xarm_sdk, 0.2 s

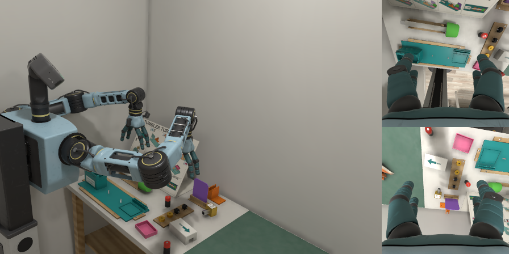R 392 -407 1066, 0 0 -100, 0 100 0, 112, tips 19 -66 131, 19 66 131, -19 66 131, -19 -66 131. L 456 -82 1060, 0 0 -100, 0 -100 0, 112, tips 19 66 131, 19 -66 131, -19 -66 131, -19 66 131. Base. Camera -585 -1123 1697, 77 54 -35, 59 -80 7
right.set_servo_cartesian([391.6, -407.2, 1066.3, 179.9, -0.1, -180.0])
right.set_gripper_position(850)
right.move_thumb(18.6, -65.8, 131.2)
right.move_index(18.6, 65.7, 131.2)
right.move_middle(-18.6, 65.7, 131.2)
right.move_ring(-18.6, -65.7, 131.2)
left.set_servo_cartesian([456.1, -81.9, 1060.3, -179.9, 0.1, 0.0])
left.set_gripper_position(850)
left.move_thumb(18.6, 66.1, 131.0)
left.move_index(18.6, -66.1, 131.0)
left.move_middle(-18.6, -66.1, 131.0)
left.move_ring(-18.6, 66.1, 131.0)
base.move(0.0, 0.0, 0.0)

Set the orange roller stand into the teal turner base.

right.set_servo_cartesian([392.4, -406.1, 1066.5, 180.0, 0.0, -180.0])
left.set_servo_cartesian([456.8, -80.9, 1060.1, -179.9, 0.0, 0.1])
base.move(-3.4, -4.8, 0.7)
